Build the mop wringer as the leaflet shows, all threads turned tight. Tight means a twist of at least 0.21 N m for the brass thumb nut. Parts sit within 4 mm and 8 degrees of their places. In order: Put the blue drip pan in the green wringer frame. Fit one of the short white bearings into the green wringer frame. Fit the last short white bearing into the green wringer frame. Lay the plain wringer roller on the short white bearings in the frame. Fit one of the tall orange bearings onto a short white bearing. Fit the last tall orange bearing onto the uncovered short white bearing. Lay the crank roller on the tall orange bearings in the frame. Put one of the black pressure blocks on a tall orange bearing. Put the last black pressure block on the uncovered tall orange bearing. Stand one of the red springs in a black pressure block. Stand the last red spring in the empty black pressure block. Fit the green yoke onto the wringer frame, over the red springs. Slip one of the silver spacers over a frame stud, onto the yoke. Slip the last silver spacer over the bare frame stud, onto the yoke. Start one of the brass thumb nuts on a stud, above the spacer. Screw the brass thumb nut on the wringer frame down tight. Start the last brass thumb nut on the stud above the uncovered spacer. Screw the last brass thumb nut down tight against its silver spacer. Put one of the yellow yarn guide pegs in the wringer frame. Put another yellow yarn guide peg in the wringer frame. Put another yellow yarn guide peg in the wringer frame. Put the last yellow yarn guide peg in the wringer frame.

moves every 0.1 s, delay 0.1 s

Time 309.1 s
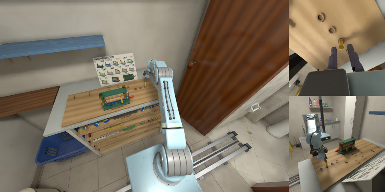C546 R499651452466594505515500599025e527581371

R501515503
R500508502
hold
hold
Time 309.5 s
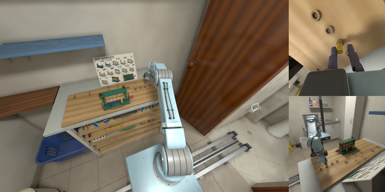C546 R500656452466594505515500599025e527585372

R500500500500500500475
hold
hold
hold
hold
